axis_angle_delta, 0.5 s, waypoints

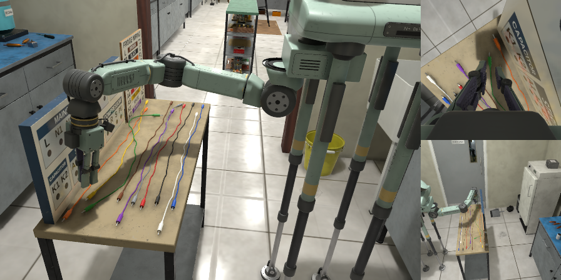R 736 339 884, 7 12 -99, 87 -50 0, 18. Base. Camera 364 1019 1410, 6 -87 -49, -99 -10 4

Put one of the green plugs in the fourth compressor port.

position: -0.7 -0.9 -8.5; rotation: -0.01 0.01 1.00 4.0
base: 0.0 0.0 0.0
